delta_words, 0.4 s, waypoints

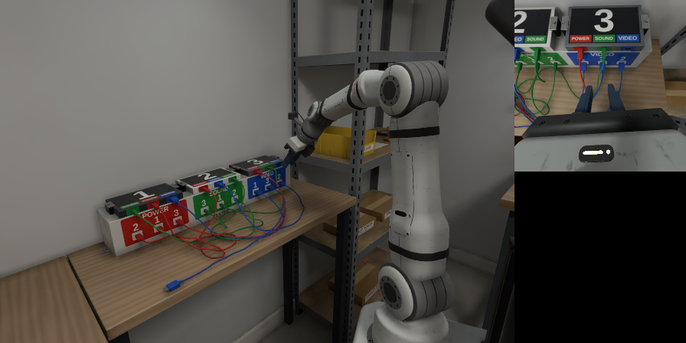R 97 315 1037, -42 80 42, 69 -2 72, 28. Camera 481, -1 31 95, 100 5 0

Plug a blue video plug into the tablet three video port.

R left 85 up 4 near 122 tipnear 1 ccw 21 tipright 2
